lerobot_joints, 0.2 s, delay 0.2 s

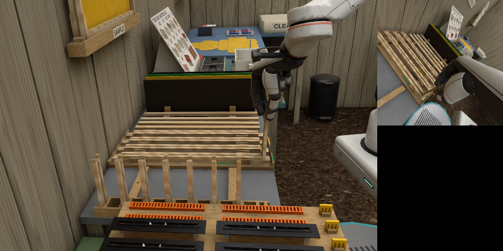R joints -21 -10 125 -68 94 84, 440 -12 164, -2 -6 -100, 18 -98 5, 15, tips 22 48 176, 32 78 175, 9 90 178, -14 61 80, -31 59 72. Torso joints 402. Base. Camera 703 847 537, -5 -91 -42, -100 8 -5
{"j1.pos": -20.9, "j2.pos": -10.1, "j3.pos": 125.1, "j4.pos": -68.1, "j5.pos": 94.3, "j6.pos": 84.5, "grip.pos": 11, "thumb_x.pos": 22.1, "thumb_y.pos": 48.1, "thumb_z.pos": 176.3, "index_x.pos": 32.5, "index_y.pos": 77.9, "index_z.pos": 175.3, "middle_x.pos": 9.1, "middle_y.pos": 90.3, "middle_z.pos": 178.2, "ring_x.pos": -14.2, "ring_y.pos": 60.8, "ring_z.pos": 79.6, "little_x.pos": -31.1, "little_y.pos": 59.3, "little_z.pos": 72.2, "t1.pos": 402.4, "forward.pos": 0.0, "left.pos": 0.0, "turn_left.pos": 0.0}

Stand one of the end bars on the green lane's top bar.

{"j1.pos": -19.4, "j2.pos": -7.9, "j3.pos": 122.6, "j4.pos": -67.2, "j5.pos": 95.2, "j6.pos": 81.0, "grip.pos": 0, "thumb_x.pos": 21.2, "thumb_y.pos": 60.4, "thumb_z.pos": 172.5, "index_x.pos": 32.5, "index_y.pos": 77.9, "index_z.pos": 175.3, "middle_x.pos": 8.7, "middle_y.pos": 78.5, "middle_z.pos": 173.7, "ring_x.pos": -14.7, "ring_y.pos": 60.6, "ring_z.pos": 79.1, "little_x.pos": -30.5, "little_y.pos": 59.3, "little_z.pos": 72.1, "t1.pos": 402.4, "forward.pos": -0.1, "left.pos": 0.0, "turn_left.pos": 0.0}
